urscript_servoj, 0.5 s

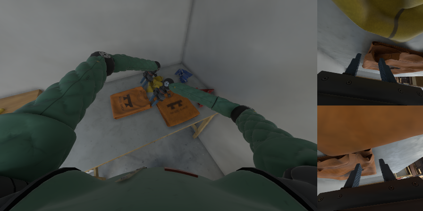R joints 49 30 -69 94 -87 67 -64, 690 55 861, -28 63 -73, -91 -41 0, 46. L joints 82 7 -122 49 89 -99 -23, 918 156 861, -28 63 -73, -91 -41 0, 46. Torso joints 803. Base. Head 0 53. Camera 142 -2 1553, 60 0 -80, 0 -100 0
servoj([0.8500, 0.5178, -1.2092, 1.6428, -1.5261, 1.1762, -1.1216]) # right
rq_move(148) # right
servoj([1.4390, 0.1254, -2.1358, 0.8573, 1.5541, -1.7349, -0.3977]) # left
rq_move(149) # left
set_torso([0.803])
set_base([0.000, 0.000, 0.0000])
set_head([0.0001, 0.9191])

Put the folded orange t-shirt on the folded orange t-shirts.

servoj([0.9347, 0.5090, -1.2572, 1.7230, -1.6329, 1.2348, -0.9529]) # right
rq_move(116) # right
servoj([1.5191, 0.2426, -2.0956, 1.0518, 1.5803, -1.6503, -0.3369]) # left
rq_move(116) # left
set_base([0.000, 0.000, 0.0004])
set_head([-0.0013, 0.9187])
